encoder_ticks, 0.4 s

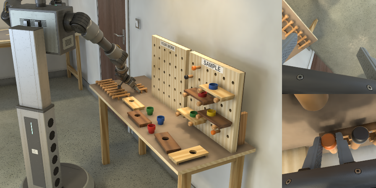R joints 40 25 -76 50 -8 -52 113, 628 -391 29, 50 -45 -74, 67 75 0, 25. L joints 136 19 -100 126 -67 38 -159, 373 106 588, 0 0 -100, 0 100 0, 110. Torso joints 923. Base. Camera -1809 -1429 1076, 86 35 -38, 38 -92 -1
2505,2335,1181,2612,1952,1455,3339,25,3599,2259,909,3476,1291,2483,242,110,923,0,0,2048

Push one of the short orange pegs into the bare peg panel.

2484,2450,1208,2837,1897,1349,3381,1,3600,2259,910,3476,1291,2484,243,110,922,0,0,2048
